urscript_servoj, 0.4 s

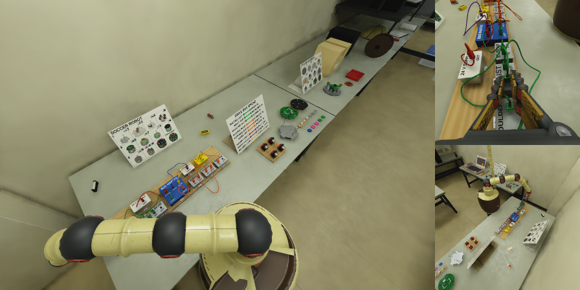R joints -49 82 -5 66 -27 83 -21, 491 342 81, -7 -78 -62, -100 9 1, 15. Torso joints 351. Base. Camera 33 149 1075, 44 -42 -79, -69 -72 1
servoj([-0.8598, 1.4272, -0.0786, 1.1489, -0.4777, 1.4548, -0.3646])
rq_move(226)
set_torso([0.351])
set_base([0.000, 0.000, 0.0000])

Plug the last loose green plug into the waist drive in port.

servoj([-0.8572, 1.4477, -0.0799, 1.1268, -0.4773, 1.4596, -0.3687])
rq_move(255)
